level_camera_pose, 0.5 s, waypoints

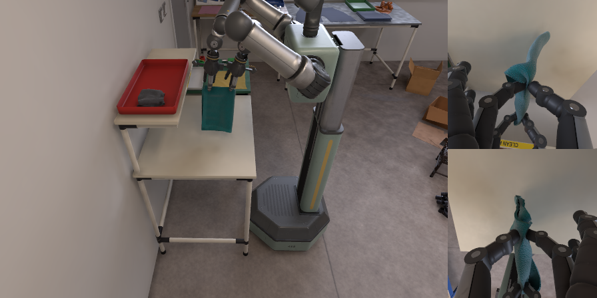R -91 749 1304, -16 99 -4, -5 3 100, 2, tips 0 -12 143, 23 77 145, 0 8 146, -23 77 145. L 18 752 1307, -30 95 7, 1 8 -100, 1, tips 0 17 142, 23 -78 145, 0 -1 146, -23 -79 145. Base. Camera 1039, -2 67 74, 100 2 0
R477687576484599496495503600002t500500500i500500500m500500500r500500500 L505688577470595507501508400001t500500500i500500500m500500500r500500500 B500500500

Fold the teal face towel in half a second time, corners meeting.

R477683583485599496495504600000t500522489i500500501m500466478 L505684584470595507501508400000t500482493m500534475r500499500
